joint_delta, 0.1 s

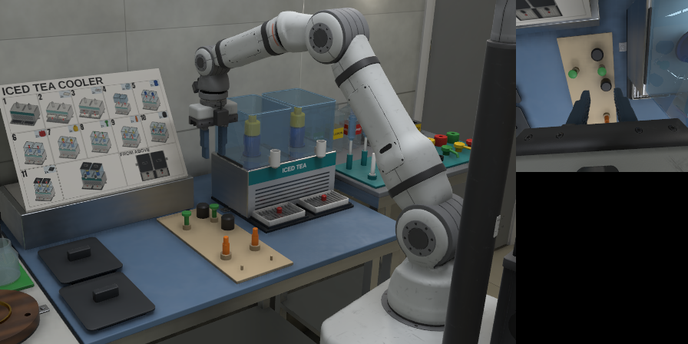R joints 2 34 78 0 69 10, 671 -18 196, 0 0 -100, -19 -98 0, 36. Torso joints 387. Camera -405 960 691, 64 -68 -35, -72 -69 2

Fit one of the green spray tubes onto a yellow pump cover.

R500531547501421500500
